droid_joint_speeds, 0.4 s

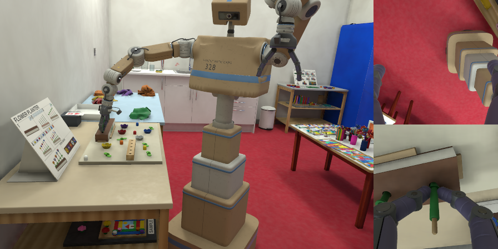R joints 79 45 -121 53 -51 4 81, 437 -543 79, 9 -18 -98, 91 41 1, 5, tips 0 -13 146, 0 9 146. L joints 145 26 -145 75 -83 51 -152, 416 382 474, 0 0 -100, 0 -100 0, 126, tips 0 75 146, 0 -74 147. Torso joints 588. Base. Camera 1490 641 562, -83 -49 -27, -53 85 5

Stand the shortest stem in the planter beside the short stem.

[0.06, 0.05, 0.02, 0.11, -0.05, -0.05, 0.02, 0.96, 0.000, -0.020, 0.005, 0.000, 0.017, 0.004, 0.01, 0.01, 0.00, 0.01, 0.00, 0.00, 0.00, 0.00, 0.000, 0.000, 0.000, 0.000, 0.000, 0.000, 0.000, 0.000, 0.000, 0.000]
